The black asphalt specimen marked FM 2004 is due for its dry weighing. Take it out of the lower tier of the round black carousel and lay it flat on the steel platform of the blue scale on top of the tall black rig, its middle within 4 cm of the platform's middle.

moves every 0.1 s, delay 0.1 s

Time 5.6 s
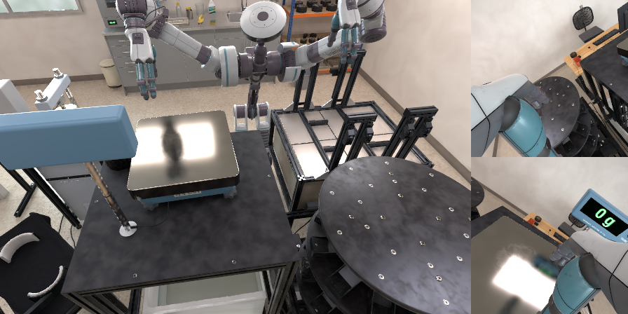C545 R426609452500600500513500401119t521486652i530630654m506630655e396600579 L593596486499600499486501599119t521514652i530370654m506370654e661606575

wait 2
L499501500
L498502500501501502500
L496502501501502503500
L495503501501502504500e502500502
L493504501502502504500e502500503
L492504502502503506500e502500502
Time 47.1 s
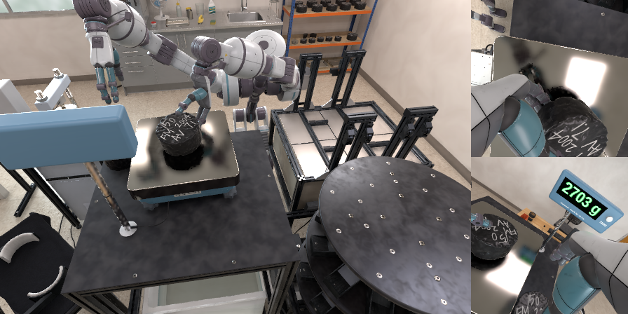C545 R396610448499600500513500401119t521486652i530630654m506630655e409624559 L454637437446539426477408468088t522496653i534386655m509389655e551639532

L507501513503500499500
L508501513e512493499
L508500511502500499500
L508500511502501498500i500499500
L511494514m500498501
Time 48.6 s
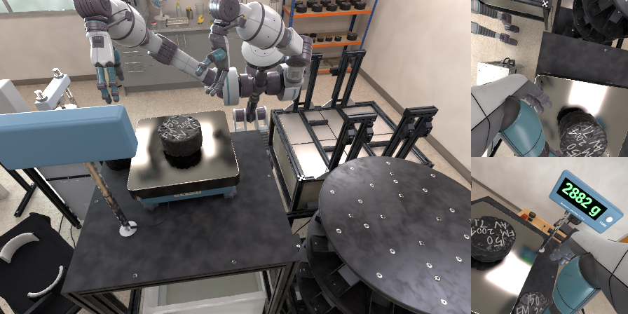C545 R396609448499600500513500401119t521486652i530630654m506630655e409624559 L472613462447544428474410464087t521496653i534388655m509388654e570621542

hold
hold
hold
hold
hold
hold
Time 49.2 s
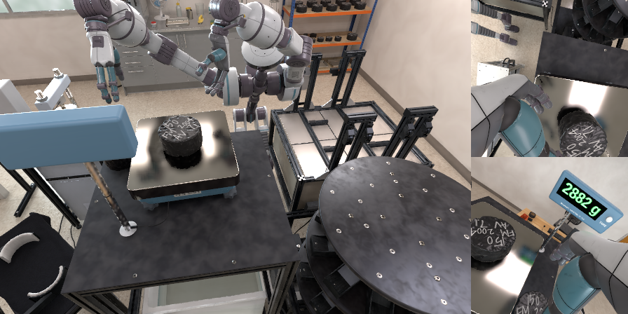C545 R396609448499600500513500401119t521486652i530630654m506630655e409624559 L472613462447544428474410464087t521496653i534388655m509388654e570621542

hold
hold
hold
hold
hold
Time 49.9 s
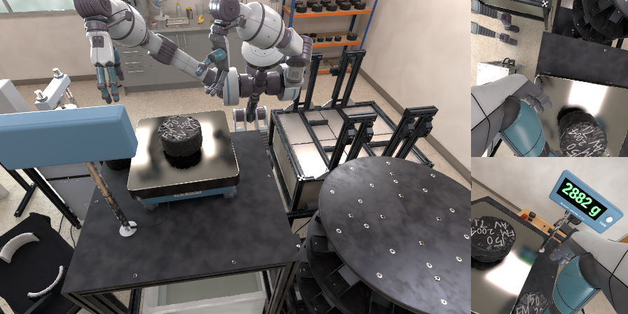C545 R396609448499600500513500401119t521486652i530630654m506630655e409624559 L472613461447544428474410464087t521496653i534388655m509388654e570621542

done
